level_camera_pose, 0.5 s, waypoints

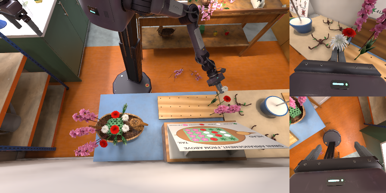R -529 424 504, -1 100 0, -92 -1 39, 110. L 531 863 389, 50 41 -76, -83 -2 -55, 2. Base. Camera 960, -2 92 38, 100 2 0
R368606376499600500408499539110 L633716347550541424417498445002 B500500500

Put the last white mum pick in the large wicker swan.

L587712337559527424421500439000
